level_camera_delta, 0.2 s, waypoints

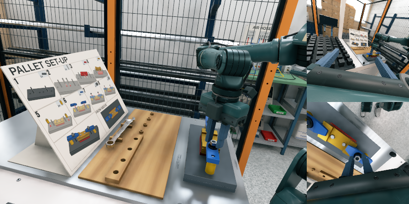R 188 274 450, -1 100 0, 61 1 -79, 24. L 370 89 -32, -72 7 70, 70 -3 72, 110. Base. Camera 376, 3 37 93, 100 -8 0

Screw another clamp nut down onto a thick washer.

R500500500501480499488 L500500500
